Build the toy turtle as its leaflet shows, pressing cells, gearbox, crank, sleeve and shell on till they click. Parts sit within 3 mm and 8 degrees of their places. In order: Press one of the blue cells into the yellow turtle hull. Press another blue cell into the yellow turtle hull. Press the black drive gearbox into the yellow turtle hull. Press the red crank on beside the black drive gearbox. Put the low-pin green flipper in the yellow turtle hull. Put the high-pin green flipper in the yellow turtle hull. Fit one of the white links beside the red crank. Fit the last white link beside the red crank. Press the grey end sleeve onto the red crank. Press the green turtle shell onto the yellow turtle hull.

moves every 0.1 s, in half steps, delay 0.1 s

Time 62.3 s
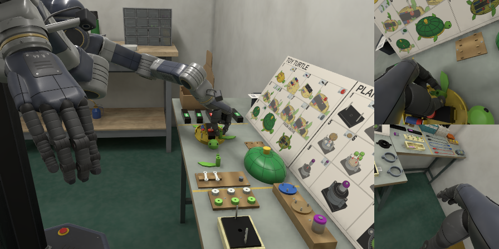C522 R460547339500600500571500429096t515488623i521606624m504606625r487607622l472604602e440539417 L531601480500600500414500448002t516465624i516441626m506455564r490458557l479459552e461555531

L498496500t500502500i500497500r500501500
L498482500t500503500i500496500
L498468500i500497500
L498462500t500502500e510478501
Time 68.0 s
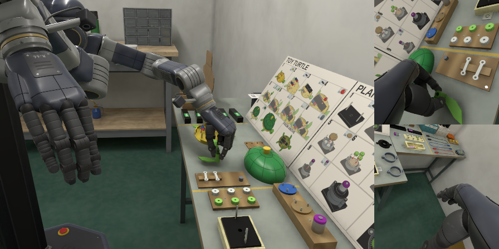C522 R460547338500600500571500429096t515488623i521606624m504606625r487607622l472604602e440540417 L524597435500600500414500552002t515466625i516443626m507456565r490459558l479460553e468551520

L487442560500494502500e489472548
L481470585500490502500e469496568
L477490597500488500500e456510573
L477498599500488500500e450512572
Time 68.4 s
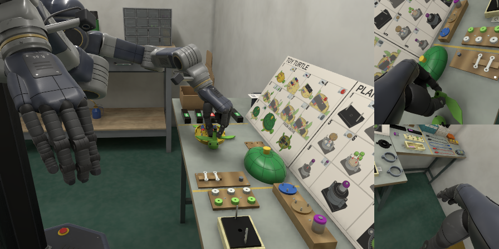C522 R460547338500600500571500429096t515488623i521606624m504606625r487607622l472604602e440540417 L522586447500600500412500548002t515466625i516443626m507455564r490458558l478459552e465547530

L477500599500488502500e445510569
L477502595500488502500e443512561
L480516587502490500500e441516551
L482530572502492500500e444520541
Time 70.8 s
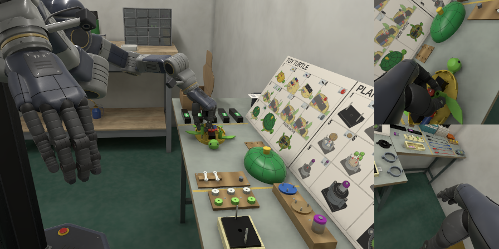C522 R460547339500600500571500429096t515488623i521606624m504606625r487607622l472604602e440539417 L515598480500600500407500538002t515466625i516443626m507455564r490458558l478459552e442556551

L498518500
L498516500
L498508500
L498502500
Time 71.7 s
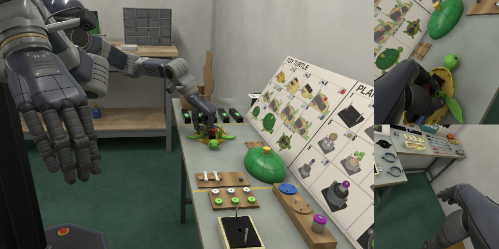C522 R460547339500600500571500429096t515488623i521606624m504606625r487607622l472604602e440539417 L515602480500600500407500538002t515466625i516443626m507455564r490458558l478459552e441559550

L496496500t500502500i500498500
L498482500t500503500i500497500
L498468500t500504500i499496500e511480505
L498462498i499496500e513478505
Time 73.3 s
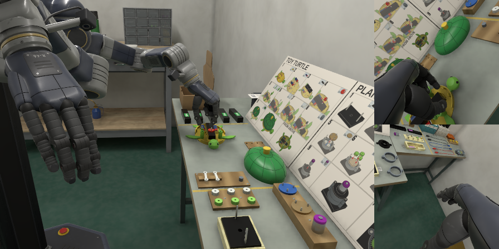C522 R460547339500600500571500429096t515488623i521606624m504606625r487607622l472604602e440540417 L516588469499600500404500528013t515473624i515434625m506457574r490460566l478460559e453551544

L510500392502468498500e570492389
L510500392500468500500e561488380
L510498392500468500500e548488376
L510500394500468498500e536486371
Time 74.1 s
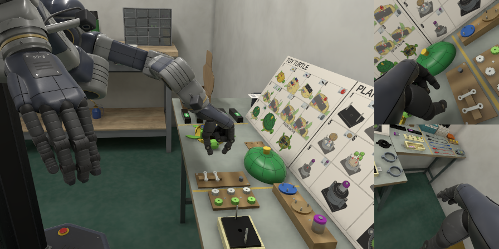C522 R460547338500600500571500429096t515488623i521606624m504606625r487607622l472604602e440540417 L522590424500600500402500481013t515473624i515434625m506457574r490460566l479461560e474547495

L499522490500498500500
hold
hold
hold
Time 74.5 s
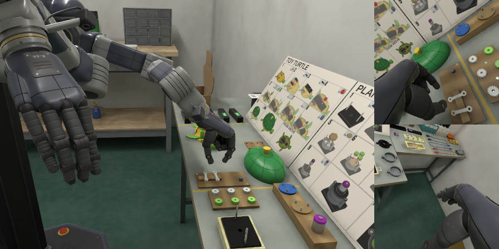C522 R460547338500600500571500429096t515488623i521606624m504606625r487607622l472604602e440539417 L522595420500600501403500478013t515473624i515434625m506457574r490460566l479461560e473548489

hold
hold
hold
L498500502
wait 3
L499518494
L499538490
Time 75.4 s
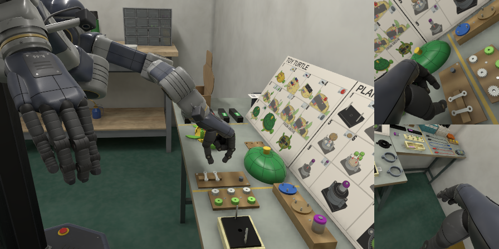C522 R460547338500600500571500429096t515488623i521606624m504606625r487607622l472604602e440539417 L522595420500600500402500478013t515473624i515434625m506457574r490460566l479461560e473548490

L497542494
L498530498
L498516500
hold
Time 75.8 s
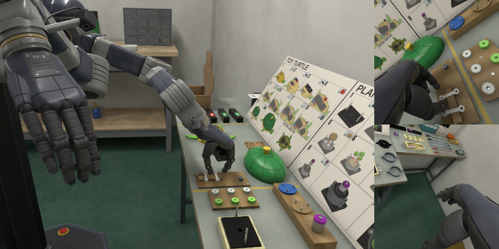C522 R460547338500600500571500429096t515488623i521606624m504606625r487607622l472604602e440539417 L523602419500600501402500478013t515473624i515434625m506457574r490460566l479461560e472552488

hold
Lt500496500i500503500
Lt500495500i500504500
Lt500495500
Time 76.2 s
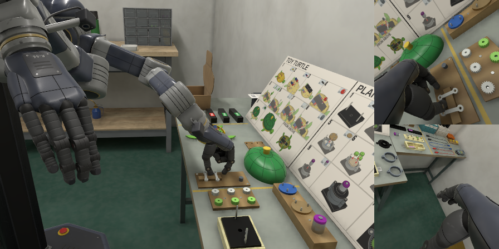C522 R460547338500600500571500429096t515488623i521606624m504606625r487607622l472604602e440539417 L523603419500600500402500478012t515472624i515434625m506457574r490460566l479461560e472552488

Lt500495500i500504500
Lt500496500i500504500
Lt500496500i500504500
Lt500495500i501504500
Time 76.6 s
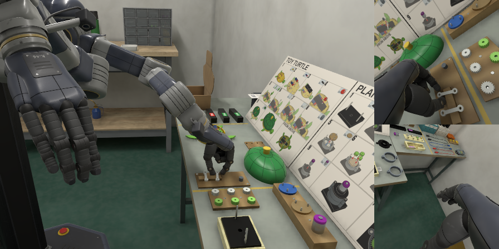C522 R460547338500600500571500429096t515488623i521606624m504606625r487607622l472604602e440539417 L523603419500600500402500478003t515466624i515439625m506457574r490460566l479461560e472552488

Li501504500
Lt500499500i500502500
Lt500496498i500504498m500500499r500500499l500499499
L498500500m500500497r500500497l500500498
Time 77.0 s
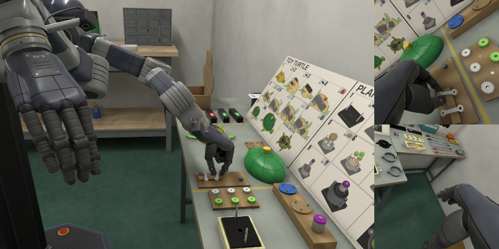C522 R460547338500600500571500429096t515488623i521606624m504606625r487607622l472604602e440539417 L523603419500600500402500478000t515463625i516441626m506457574r490460566l479461560e472552488

Lt501494498i501505498l501500497
Li501505499m500500497r500500497l501500497
Lm500500497r500499498
Lr500499498
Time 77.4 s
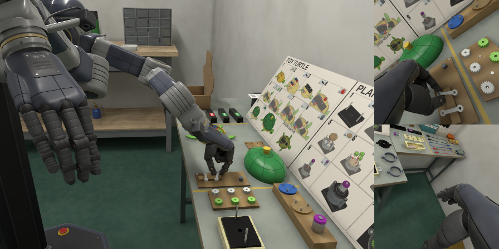C522 R460547338500600500571500429096t515488623i521606624m504606625r487607622l472604602e440539417 L523604419500600500402500478000t515463624i516442625m506456571r490460563l479461557e472552488

L498494502m500500498l500499499
L498474504e506484503
L499452508e511474509
L501432524500506500500e511472529
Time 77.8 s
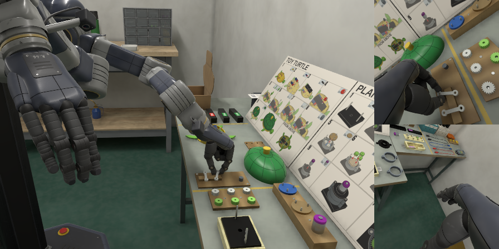C522 R460547338500600500571500429096t515488623i521606624m504606625r487607622l472604602e440539417 L523601419500600500402500478000t515463624i516442625m506456569r490459561l479460555e472551488

L505426546498516500500e511476557
L508450574498532498500e501492599
L511480595500546498500e484510629
L510498608500552498500e467516637
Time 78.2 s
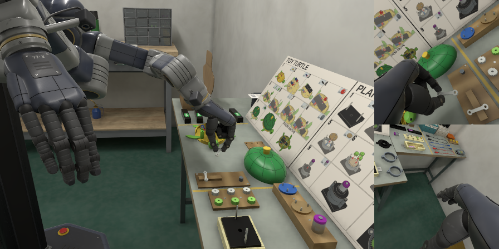C522 R460547338500600500571500429096t515488623i521606624m504606625r487607622l472604602e440539417 L524589426500600500401500486000t515463624i516442625m506456569r490459561l479460555e474546502

L512500607498552498500e454514630
L512500605498552498500e445512619
L512498605498554498500
L512498605498554500500
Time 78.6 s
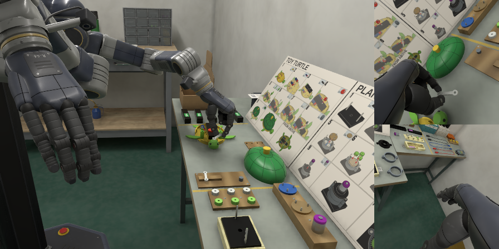C522 R460547339500600500571500430096t515488623i521606624m504606625r487607622l472604602e440539417 L527588452502600498404502529000t515463624i516442625m506456569r490459561l479460555e464549530

L512498605498552498500
L512500601498550498500
L510500589498546498500e469502532
L505508564500534498500
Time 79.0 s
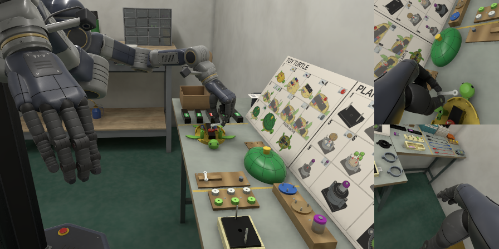C522 R460547339500600500571500429096t515488623i521606624m504606625r487607622l472604602e440539417 L529588474502600496423504563000t515463624i516442625m506456569r490459561l479460555e452552545

L503516540500520500500
L500514516500510500500
hold
hold
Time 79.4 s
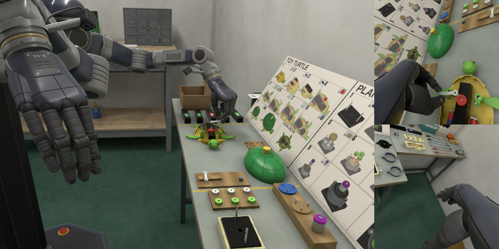C522 R460547339500600500571500429096t515488623i521606624m504606625r487607622l472604602e440540417 L530591485502600494435505576000t515463624i516442625m506456569r490459561l479460555e449553547

hold
hold
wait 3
L500510500
L502522500500498500500
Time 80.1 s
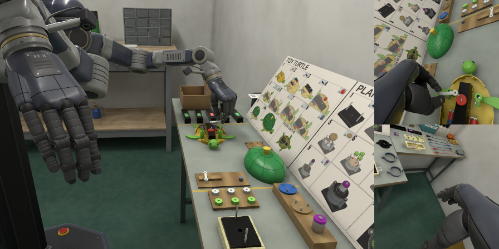C522 R460547339500600500571500429096t515488623i521606624m504606625r487607622l472604602e440540417 L530591484502600495435505576000t515463624i516442625m506456569r490459561l479460555e449553547

L500522500
L498512500500498500500
L498504500
L498500496
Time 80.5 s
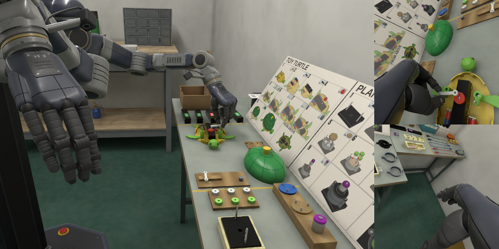C522 R460547339500600500571500429096t515488623i521606624m504606625r487607622l472604602e440540417 L531595485502600495434505575000t515463624i516442625m506456569r490459561l479460555e448555547

hold
L497498494
hold
L498498496
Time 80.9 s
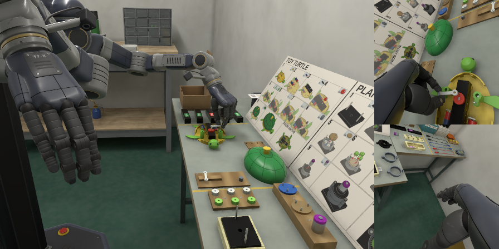C522 R460547339500600500571500429096t515488623i521606624m504606625r487607622l472604602e440540417 L531595484501600495434505575000t515463624i516442625m506456569r490459561l479460555e448555546

hold
hold
L496498502
hold
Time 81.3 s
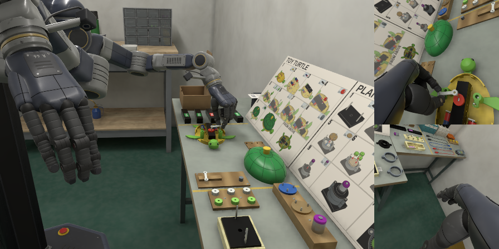C522 R460547339500600500571500429096t515488623i521606624m504606625r487607622l472604602e440540417 L531595484502600495434505575000t515463624i516442625m506456569r490459561l479460555e448555546

L496500502
hold
hold
hold
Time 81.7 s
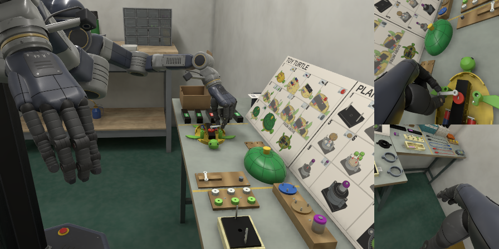C522 R460547339500600500571500429096t515488623i521606624m504606625r487607622l472604602e440540417 L531596484502600495434505575000t515463624i516442625m506456569r490459561l479460555e448556546

L498498496
L497498494
hold
L498498496
hold
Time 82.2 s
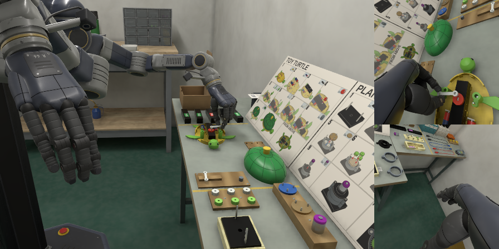C522 R460547339500600500571500429096t515488623i521606624m504606625r487607622l472604602e440540417 L531596484502600495434505575000t515463624i516442625m506456569r490459561l479460555e448556546

L496498500
hold
L496498502
hold
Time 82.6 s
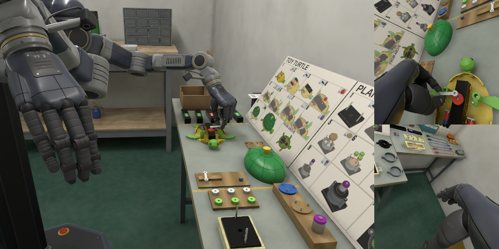C522 R460547339500600500571500429096t515488623i521606624m504606625r487607622l472604602e440540417 L531596484502600495434505575000t515463624i516442625m506456569r490459561l479460555e448556546

L500498498
hold
hold
hold
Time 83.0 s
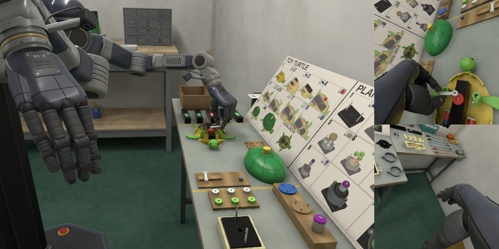C522 R460547339500600500571500429096t515488623i521606624m504606625r487607622l472604602e440540417 L531596484501600495434505575000t515463624i516442625m506456569r490459561l479460555e448556546

L498500500
L496504500498500498500
L496504500496498498500
L498500500494496499500
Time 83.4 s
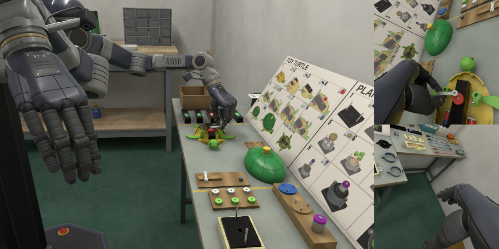C522 R460547339500600500571500429096t515488623i521606624m504606625r487607622l472604602e440540417 L531596484502600494434506575000t515463624i516442625m506456569r490459561l479460555e448556546

L498498500494498499500
L498500500496502498500
L498500500496506498500
L498500498496506498500
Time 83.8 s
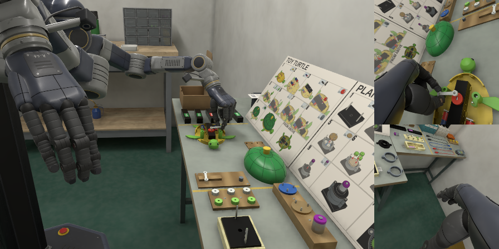C522 R460547339500600500571500429096t515488623i521606624m504606625r487607622l472604602e440540417 L531597484503599490433509574000t515463624i516442625m506456569r490459561l479460555e446558546

L498500498496502498500
L498500500496498498500e496500502
L496500500498496498500
hold
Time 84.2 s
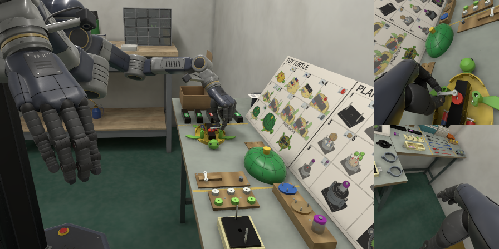C522 R460547339500600500571500429096t515488623i521606624m504606625r487607622l472604602e440539417 L531597484503599487435512575000t515463624i516442625m506456569r490459561l479460555e445559546

hold
hold
Lt501497500i500502500
Lt500499500i500501500
Lt500502500i500499500
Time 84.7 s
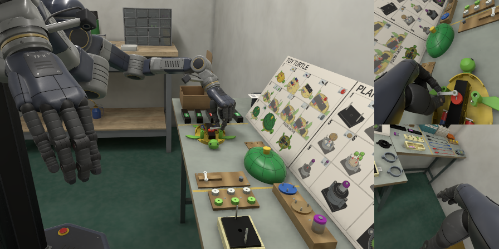C522 R460547339500600500571500429096t515488623i521606624m504606625r487607622l472604602e440540417 L531597484504599487434513574000t515463624i516442625m506456569r490459561l479460555e445559547

Lt500503499i500497499
Lt500504500i500496500
Lt500503500
Lt500503500i499498500m500500502r500500502l500500502
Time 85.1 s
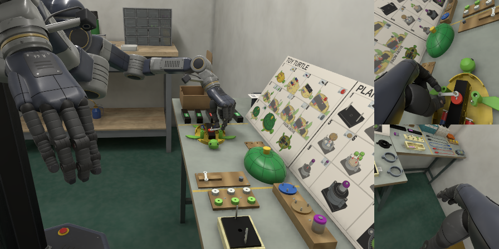C522 R460547339500600500571500429096t515488623i521606624m504606625r487607622l472604602e440540417 L531597484504599487434513574003t515466624i516439625m506456568r490459561l479460555e445559547

Lm500501503
L498492498m500501504
L498480498m500500502r500500502l500500502
L498470498m500500502r500500502
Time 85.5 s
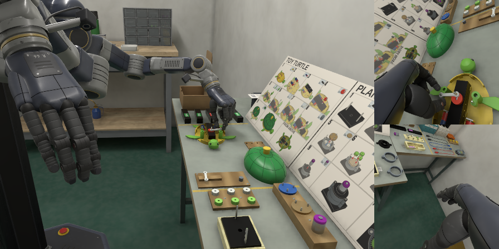C522 R460547339500600500571500429096t515488623i521606624m504606625r487607622l472604602e440540417 L531597484504599487434513574006t515469624i515438625m506457571r490459563l478460557e445559547

L498470498m500499502
L498478498r500500501l500501501
Lr500501501
hold
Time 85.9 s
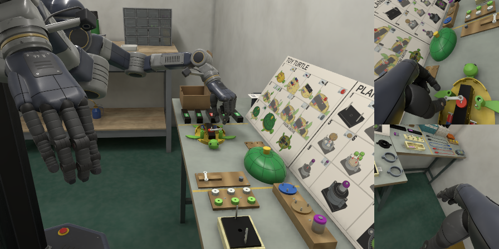C522 R460547339500600500571500429096t515488623i521606624m504606625r487607622l472604602e440539417 L531591484504599487434513574007t515469624i515437625m507456574r490459565l478461559e446557548

Ll501500501
hold
L495494493500498500500t500505500i500496500
L492484481502492500500
L487482459502480502500
L480488434504468502500e519482494
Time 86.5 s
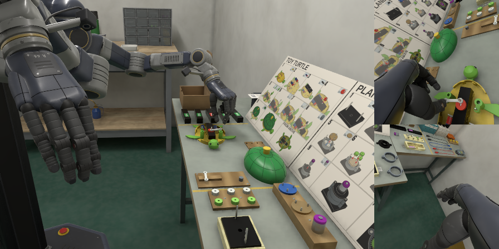C522 R460547339500600500571500429096t515488623i521606624m504606625r487607622l472604602e440540417 L530590483504599487432512572011t515472624i515435625m506456574r490460566l479461560e446556548

L476496414506460501500
L473498404506454503500
L473498400504452504500
L475496400504450504500
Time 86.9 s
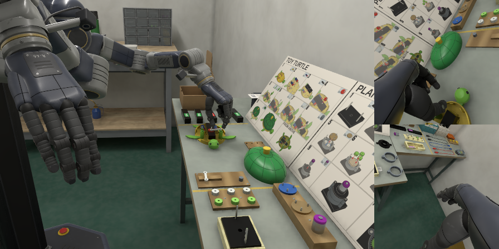C522 R460547339500600500571500429096t515488623i521606624m504606625r487607622l472604602e440540417 L526589466505600492414508551013t515473624i515434625m506456574r490460566l479461560e452553544

L475496400504450504500e564492408
L475496402504450504500e562488392
L475498402502452504500e555488379
L475498402502452504500e543486368
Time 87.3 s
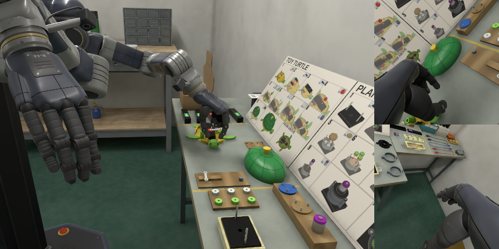C522 R460547339500600500571500429096t515488623i521606624m504606625r487607622l472604602e440540417 L521589445504600497402504517014t515473624i515434625m506456574r490460566l479461560e466552524

L475502408502454504500e529486370
L476512416502462504500e514490380
L481522438500472504500
L488528463500486502500
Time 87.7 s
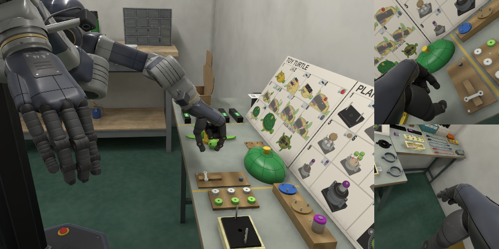C522 R460547338500600500571500429096t515488623i521606624m504606625r487607622l472604602e440540417 L516590425501600500401501484014t515473624i515434625m506456574r490460566l479461560e473549497

L494526485500496500500
hold
hold
L498500500500500500500
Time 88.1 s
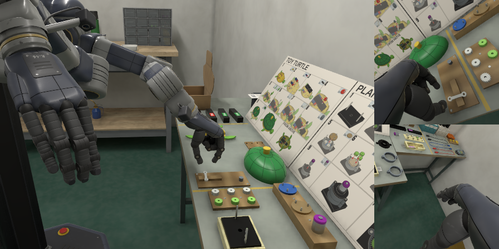C522 R460547338500600500571500429096t515488623i521606624m504606625r487607622l472604602e440540417 L515595419500600500403500477014t515473624i515434625m506456574r490460566l479461560e472551490

L498500500
hold
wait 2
L498498502
hold
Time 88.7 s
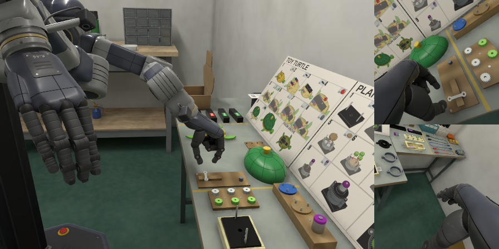C522 R460547338500600500571500429096t515488623i521606624m504606625r487607622l472604602e440539417 L515595419500600500403500477014t515473624i515434625m506456574r490460566l479461560e472551490

L498498502
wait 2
L498520496t500498500i499502500
L499540492t500496499i500504499m500500499r500500499l500500499
L499542494t500498500i500501500m499500500r500500501
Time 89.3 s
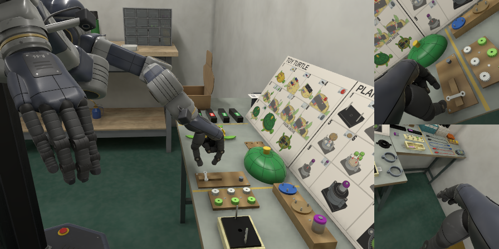C522 R460547338500600500571500429096t515488623i521606624m504606625r487607622l472604602e440539417 L515598419500600500403500477012t515473624i515434625m506456574r490460566l479461560e472552490

L500530496t500497500i500503500r500500499
L498516500t500501501i500499501m500500501r500500501
Lt500498500i500503500m500500499r500500499
Lt500501500i500499500m500500501r500500501l500500501
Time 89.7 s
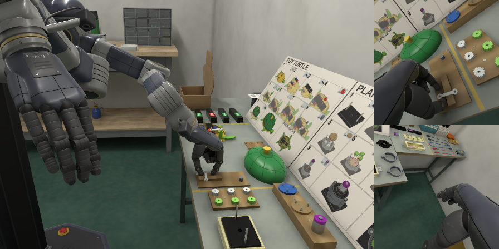C522 R460547338500600500571500429096t515488623i521606624m504606625r487607622l472604602e440540417 L515603418500600500403500477009t515471624i515436625m506456574r490460566l479461559e471555489

Lt500497500i500504500
Lt500496500i500505500m500500501
hold
Lt500496500i501506500
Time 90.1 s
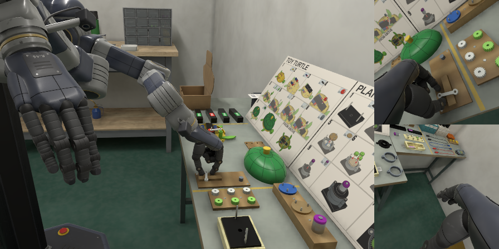C522 R460547338500600500571500429096t515488623i521606624m504606625r487607622l472604602e440539417 L515603418500600500403500477004t515468624i516440626m506456575r490460566l478461560e471555489

Lt500496500i501505500
Li501505500
Lt500499500i500503499
Lt501497499i501506498m500500498r500499498l500500498
